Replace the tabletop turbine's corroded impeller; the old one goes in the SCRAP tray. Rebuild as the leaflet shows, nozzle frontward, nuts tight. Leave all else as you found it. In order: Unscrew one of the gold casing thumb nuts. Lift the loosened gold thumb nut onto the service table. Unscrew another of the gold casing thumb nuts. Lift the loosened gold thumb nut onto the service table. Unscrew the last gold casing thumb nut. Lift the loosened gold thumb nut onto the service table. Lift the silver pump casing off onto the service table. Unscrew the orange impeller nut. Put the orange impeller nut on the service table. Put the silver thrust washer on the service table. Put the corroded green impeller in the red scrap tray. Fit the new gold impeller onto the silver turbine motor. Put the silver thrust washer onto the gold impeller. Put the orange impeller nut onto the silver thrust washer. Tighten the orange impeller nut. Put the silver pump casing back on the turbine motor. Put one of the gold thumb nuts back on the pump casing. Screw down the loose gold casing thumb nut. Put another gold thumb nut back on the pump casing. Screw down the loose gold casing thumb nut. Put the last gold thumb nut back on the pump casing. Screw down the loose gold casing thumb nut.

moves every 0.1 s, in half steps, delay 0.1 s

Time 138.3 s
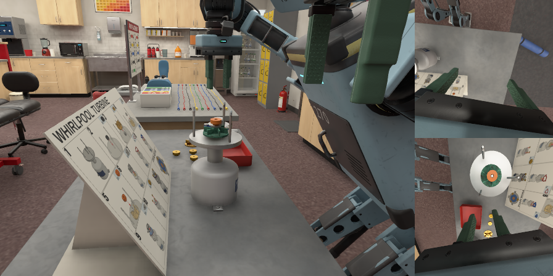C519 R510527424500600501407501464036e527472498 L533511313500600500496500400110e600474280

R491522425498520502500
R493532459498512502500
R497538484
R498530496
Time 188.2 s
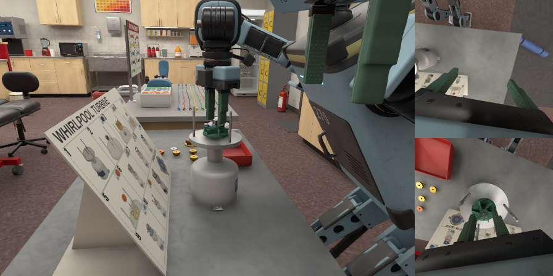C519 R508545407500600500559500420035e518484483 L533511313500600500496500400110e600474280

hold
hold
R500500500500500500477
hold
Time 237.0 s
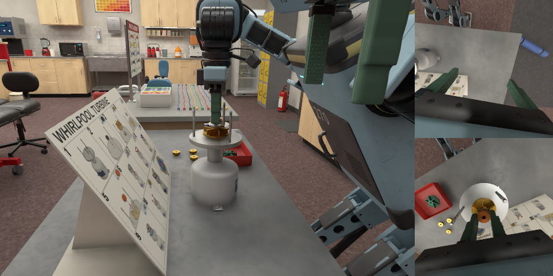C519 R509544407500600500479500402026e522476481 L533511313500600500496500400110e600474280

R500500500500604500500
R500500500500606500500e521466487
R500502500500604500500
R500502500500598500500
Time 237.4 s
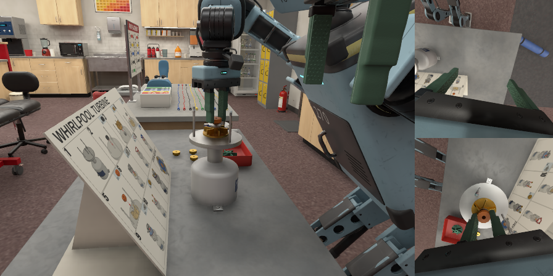C519 R509544407500600500415500447026e526470479 L533511313500600500496500400110e600474280

R500502500500564500500
Re509490493
R500500500500504500500
hold
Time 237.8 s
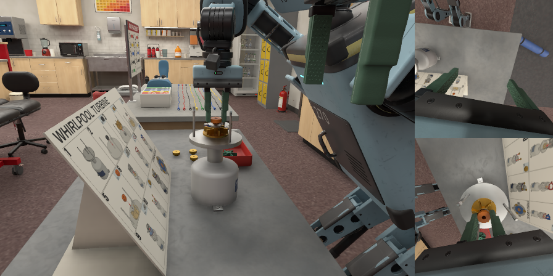C519 R509544407500600500400500492026e529465477 L533511313500600500496500400110e600474280

R500500500500494500510
R500500500500460500508
R500500500500420500500
R500500500500400500500e469546518
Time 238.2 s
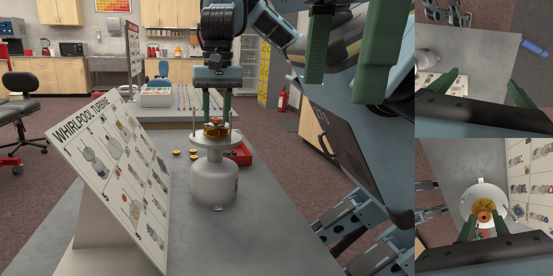C519 R509544407500600500402500480034e528467478 L533511313500600500496500400110e600474280

R498500500500396500500
R498500500500396500500
R500500500500396500500
R502500500500394500500
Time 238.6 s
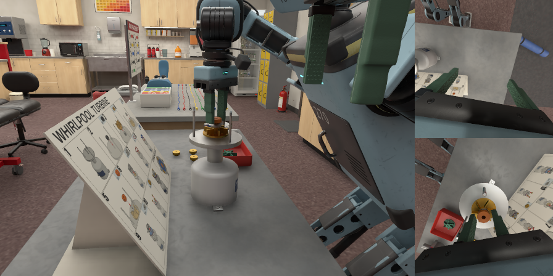C519 R508544407500600500444500417034e522476481 L533511313500600500496500400110e600474280

R500502500500394500500e488528507
R500502500500396500500
R500500500500396500500e492520503
R500500500498394500500
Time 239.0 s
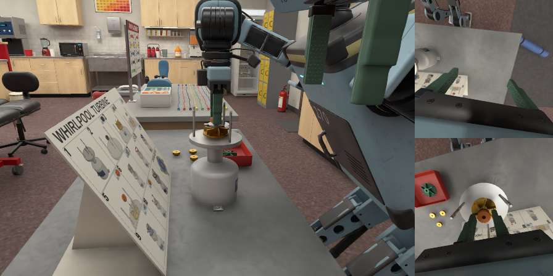C519 R508544407500600500520500402034e519483482 L533511313500600500496500400110e600474280

R500500500500396500500
R500500500500396500500e492522499
R500500500500396500500
R500500500500394500500
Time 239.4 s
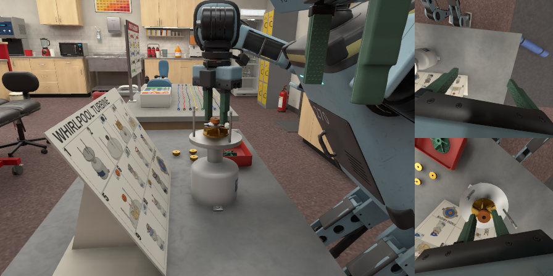C519 R508544407500600500584500445034e517488483 L533511313500600500496500400110e600474280

R500500500498394502500e494520502
R500500500498396502500e500502504
R500500500500396500500
R500500500500396500500e496512496
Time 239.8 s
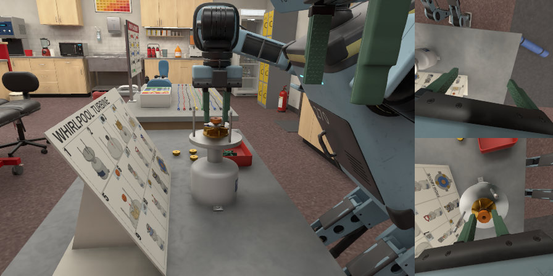C519 R508544407500600500597500522034e516492483 L533511313500600500496500400110e600474280

R500502500500396500500
R500500500498396500500
R500500500498396500500e496516500
R500500500500394502500
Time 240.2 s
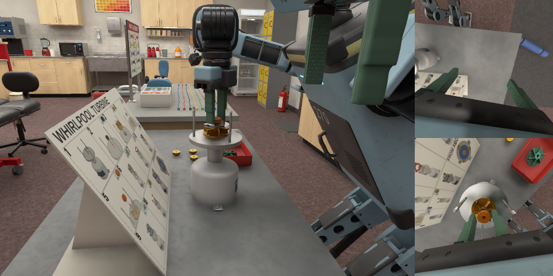C519 R508544407500600500553500585034e515496483 L533511313500600500496500400110e600474280

R500500500500394502500
R500500500500396500500e496516496
R500500500498396500500
R500500500498396500500e498512500
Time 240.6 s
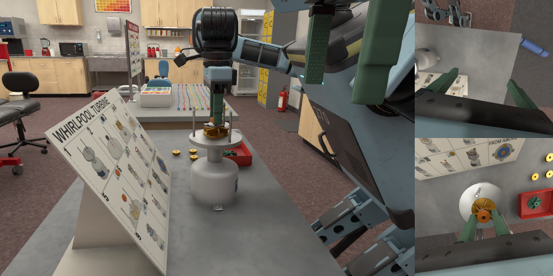C519 R508544407500600500476500597034e514499482 L533511313500600500496500400110e600474280

R500502500500396500500
R500500498500394502500e496512496
R500500500498400502500
R500500500498436500500
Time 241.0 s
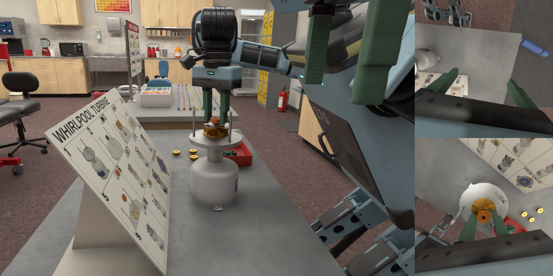C519 R508544407500600500414500551034e514502482 L533511313500600500496500400110e600474280

R500500500500476500500
hold
hold
R500500500500544500482e500488502
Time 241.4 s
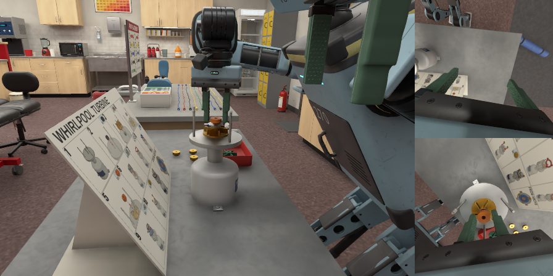C519 R508544407500600500403500524034e513504482 L533511313500600500496500400110e600474280

R500500500500588498500
R500500500500604498500
R500500500502606500500e504482502
R500500500502606500500
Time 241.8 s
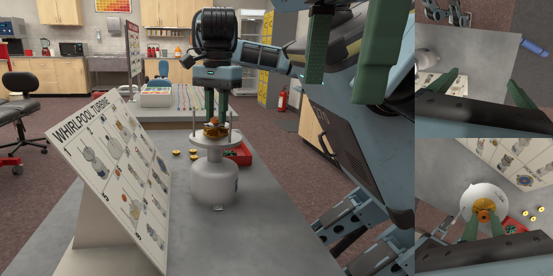C519 R508544407500600500428500569026e514502482 L533511313500600500496500400110e600474280

R500500500500604500500
R500500500500604500500e504482504
R500500500502604498500
R500500500500606498500
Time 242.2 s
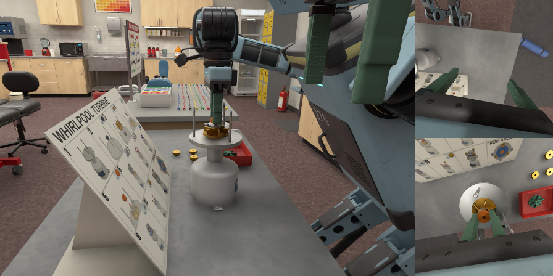C519 R508544407500600500499500600026e514498483 L533511313500600500496500400110e600474281

R500500500502606498500e504482498
R500500500502604500500
R500500500502604500500
R500500500500606498500e506478500
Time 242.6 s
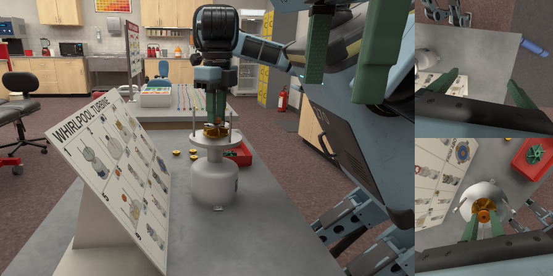C519 R508544407500600500571500571025e515494483 L533511313500600500496500400110e600474280

R500500500500604498500
R500500500502604498500
R500500500502606498500e506480496
R500500500500606500500
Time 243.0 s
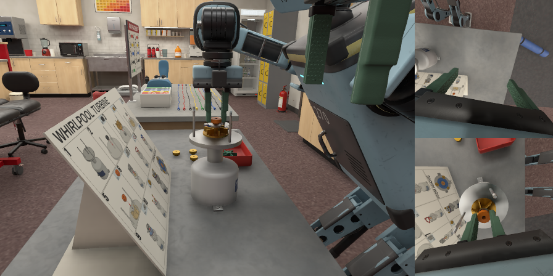C519 R509544407500600500600500499025e516490483 L533511313500600500496500400110e600474280

R500500500500604500500e508478501
R500500500500604500500
R500500500500604500500e510474497
R500500500500606498500
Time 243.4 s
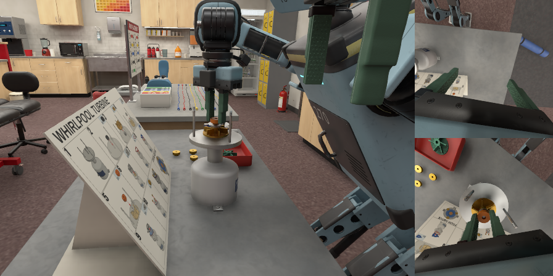C519 R509544407500600500569500428025e518485483 L533511313500600500496500400110e600474280

R500500500500606498500e512472495
R500500500500606500500
R500500500502604500500
R500500500502604500500e515470491
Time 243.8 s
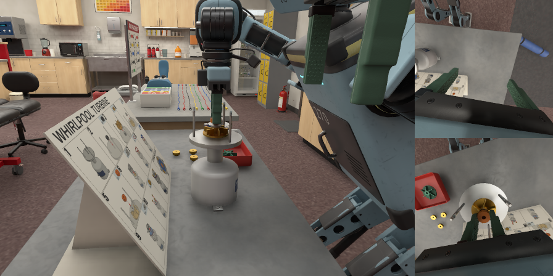C519 R509544407500600500496500400025e521479482 L533511313500600500496500400110e600474280

R500500500500604500500
R500500500500604500500e519466491
R500502500500604500500
R500502500502604500500e521466485
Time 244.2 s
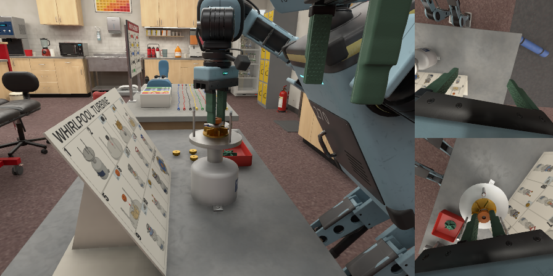C519 R509544407500600500427500432025e524473480 L533511313500600500496500400110e600474280

R500502500502598500500
R500500500500562500500
hold
hold
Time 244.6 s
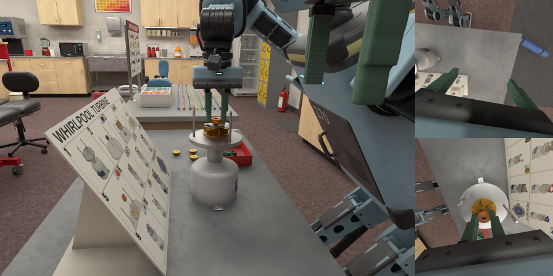C519 R509544407500600500400500491025e528467477 L533511313500600500496500400110e600474280

hold
R500500500500456500510
R500500500500412500509e483526511
R500500500500394500500
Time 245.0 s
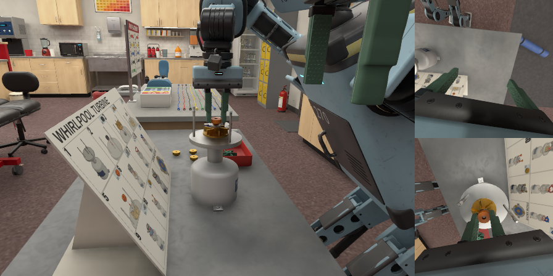C519 R509544407500600500402500480025e527468478 L533511313500600500496500400110e600474280

R500500500500394500500e481532513
R500500500498394500500
R500500500498394500500e483530511
R500502502500396500500
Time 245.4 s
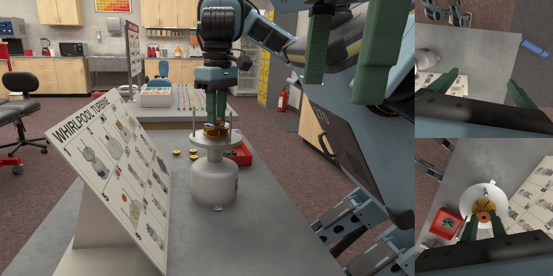C519 R509544407500600500446500416034e523475481 L533511313500600500496500400110e600474280

R500500500500396500500e488526507
R500500500500396500500
R500500500500396500500
R500502500500394500500e490524503
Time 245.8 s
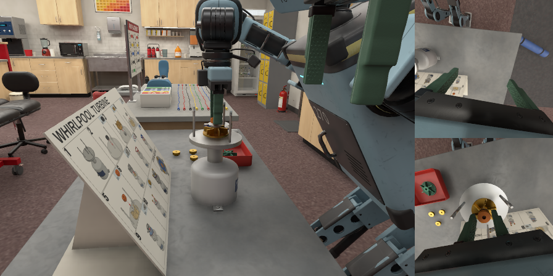C519 R509544407500600500523500403034e520481482 L533511313500600500496500400110e600474280

R500500500500394500500
R500500500500394500500
R500500498498394500500e492522499
R500500500498396500500
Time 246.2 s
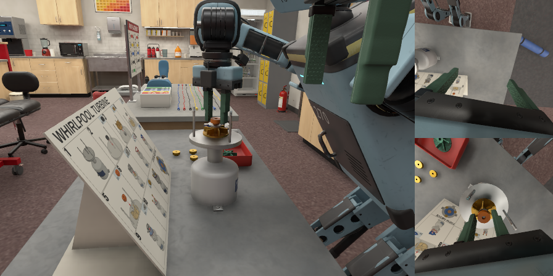C519 R509544407500600500586500449034e517488483 L533511313500600500496500400110e600474280

R500500500500396502500
R500500500500396502500e494520500
R500500500500394500500
R500500500500394500500e496516502
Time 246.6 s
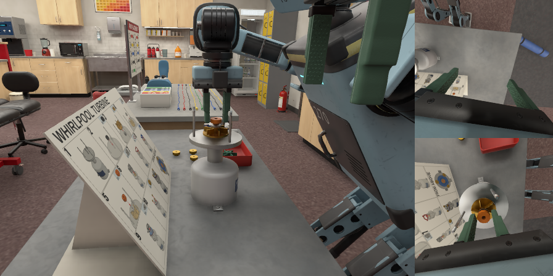C519 R509544407500600500597500524034e516492483 L533511313500600500496500400110e600474280

R500502500500396500500
R500500500498394500500
R500500500498394500500e496516500
R500500500500396502500
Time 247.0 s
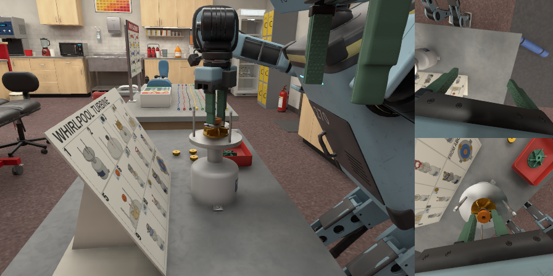C519 R509544407500600500550500587034e515497483 L533511313500600500496500400110e600474280

R500500500500394502500
R500500500500394500500e498512500
R498500500500396500500
R500500500498394500500
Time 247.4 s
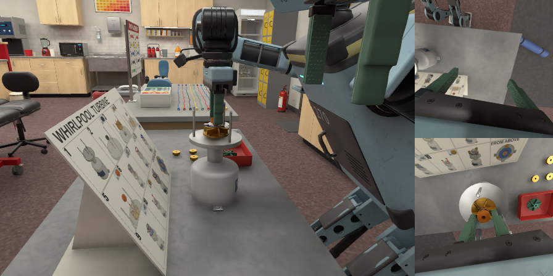C519 R508544407500600500473500596034e514500482 L533511313500600500496500400110e600474280

R500500498498394500500e498510500
R500502500500396500500
R500500500500402502500
R500502500498438500500
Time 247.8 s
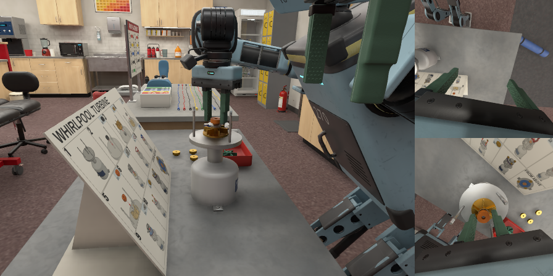C519 R508544407500600500412500548034e514502482 L533511313500600500496500400110e600474280

R500500500
R500500500500498500500
hold
R500500500500508500482
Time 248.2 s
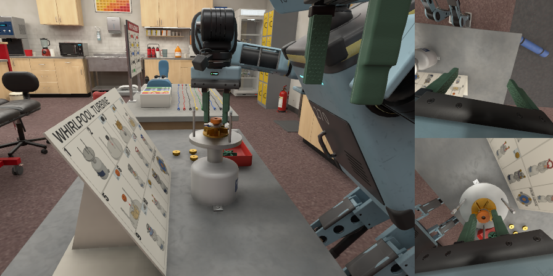C519 R508544407500600500402500522034e513504482 L533511313500600500496500400110e600474280

R500500500500544500500
R500500500502584500500e500486502
R500500500502602500500
R500500500500606500500e504480504
